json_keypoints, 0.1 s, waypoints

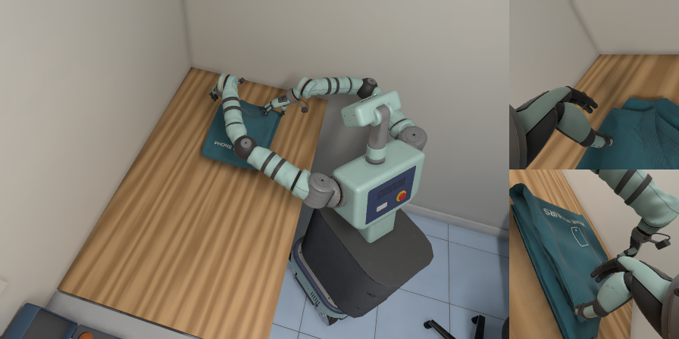R 592 123 902, 14 7 -99, 46 88 12, 54, tips 13 6 105, 18 73 105, 4 73 105. L 774 291 902, -3 -20 -98, -93 -35 10, 53, tips 12 -7 105, 18 -72 106, 3 -72 105. Base. Camera -257 792 2061, 46 -32 -83, -51 -86 5
{"right": {"points": [575.6, 114.5, 1020.5, 575.0, 90.3, 897.3, 608.7, 155.4, 906.5], "thumb": [12.6, 6.2, 104.7], "index": [18.2, 72.6, 105.5], "middle": [3.5, 72.7, 105.1]}, "left": {"points": [778.1, 315.4, 1019.2, 740.4, 278.6, 905.4, 808.1, 304.3, 898.0], "thumb": [12.4, -6.8, 105.0], "index": [17.9, -72.0, 105.8], "middle": [3.2, -72.3, 105.3]}, "base": [0.0, 0.0, 0.000]}

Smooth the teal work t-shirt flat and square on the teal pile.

{"right": {"points": [575.6, 114.6, 1021.0, 574.4, 90.1, 897.8, 608.6, 155.5, 906.9], "thumb": [12.7, 5.9, 104.7], "index": [18.2, 72.9, 105.5], "middle": [3.5, 72.5, 105.2]}, "left": {"points": [777.7, 315.0, 1019.7, 739.9, 278.6, 905.8, 808.1, 304.2, 898.4], "thumb": [12.5, -7.1, 104.9], "index": [17.8, -72.3, 105.8], "middle": [3.3, -72.5, 105.3]}}
